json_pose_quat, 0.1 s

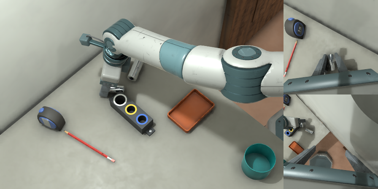R 721 -140 1060, 0 0 -100, 0 -100 0, 128. L 858 126 822, 25 0 -97, 0 -100 0, 36. Camera 624 800 2012, 9 -48 -87, -99 -12 -4
{"right": {"position": [0.721, -0.140, 1.060], "rotation": [0.001, 1.000, 0.000, -0.001], "gripper": 0.128}, "left": {"position": [0.858, 0.126, 0.822], "rotation": [0.002, -0.992, 0.000, -0.128], "gripper": 0.036}}

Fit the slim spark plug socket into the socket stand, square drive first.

{"right": {"position": [0.720, -0.140, 1.060]}, "left": {"position": [0.859, 0.126, 0.819], "rotation": [0.001, -0.992, 0.001, -0.127]}}
